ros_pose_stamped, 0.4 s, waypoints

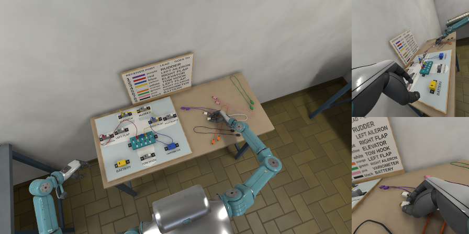R 616 -381 15, 28 77 -57, 94 -34 0, 3, tips 16 34 124, 16 60 126, 7 44 66. L 470 388 243, -3 -30 -95, -75 63 -18, 16, tips 15 -25 124, 15 -68 125, 7 -44 74. Base. Camera 94 21 1356, 41 -13 -90, -33 -94 -2
right_pose: {position: {x: 0.6160, y: -0.3812, z: 0.0149}, orientation: {x: -0.725, y: -0.510, z: -0.380, w: 0.266}}
right_gripper: {position: 0.0028}
right_thumb: {thumb_x: 0.0159, thumb_y: 0.0343, thumb_z: 0.1244}
right_index: {index_x: 0.0155, index_y: 0.0597, index_z: 0.1256}
right_middle: {middle_x: 0.0067, middle_y: 0.0444, middle_z: 0.0659}
left_pose: {position: {x: 0.4703, y: 0.3883, z: 0.2426}, orientation: {x: 0.407, y: -0.900, z: 0.133, w: 0.080}}
left_gripper: {position: 0.0155}
left_thumb: {thumb_x: 0.0151, thumb_y: -0.0254, thumb_z: 0.1240}
left_index: {index_x: 0.0152, index_y: -0.0681, index_z: 0.1251}
left_middle: {middle_x: 0.0065, middle_y: -0.0438, middle_z: 0.0743}
base: {forward: 0.0000, left: 0.0000, turn_left: 0.000}

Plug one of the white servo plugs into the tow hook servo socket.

right_pose: {position: {x: 0.6126, y: -0.3893, z: 0.0934}, orientation: {x: -0.727, y: -0.507, z: -0.381, w: 0.264}}
right_gripper: {position: 0.0000}
right_thumb: {thumb_x: 0.0157, thumb_y: 0.0412, thumb_z: 0.1224}
right_index: {index_x: 0.0165, index_y: 0.0528, index_z: 0.1237}
right_middle: {middle_x: 0.0067, middle_y: 0.0444, middle_z: 0.0638}
left_pose: {position: {x: 0.4701, y: 0.3885, z: 0.2426}, orientation: {x: 0.407, y: -0.900, z: 0.133, w: 0.079}}
left_gripper: {position: 0.0149}
left_thumb: {thumb_x: 0.0152, thumb_y: -0.0259, thumb_z: 0.1240}
left_index: {index_x: 0.0152, index_y: -0.0676, index_z: 0.1252}
left_middle: {middle_x: 0.0065, middle_y: -0.0435, middle_z: 0.0740}
base: {forward: 0.0000, left: 0.0005, turn_left: 0.000}
